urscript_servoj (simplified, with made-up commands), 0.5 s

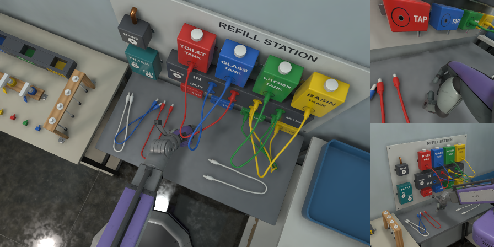R joints 6 64 63 -25 -31 81, 662 -75 779, 29 30 -91, 50 -86 -12, 7, tips 17 29 104, 18 66 105, 7 36 87, -9 32 78, -18 32 70. Torso joints 709. Base. Camera 377 -174 2017, 25 6 -97, 23 -97 -1
servoj([0.0977, 1.1146, 0.063, -0.4344, -0.5477, 1.4130])
rq_move(235)
set_thumb([0.017, 0.029, 0.104])
set_index([0.018, 0.066, 0.105])
set_middle([0.007, 0.036, 0.087])
set_ring([-0.009, 0.032, 0.078])
set_little([-0.018, 0.032, 0.070])
set_torso([0.709])
set_base([0.000, 0.000, 0.0000])

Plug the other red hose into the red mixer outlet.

servoj([-0.1072, 1.1453, 0.143, -0.7433, -0.7805, 2.2274])
set_index([0.017, 0.067, 0.105])
set_middle([0.007, 0.037, 0.087])
set_ring([-0.009, 0.031, 0.078])
set_little([-0.018, 0.033, 0.071])
set_base([0.000, 0.000, -0.0001])
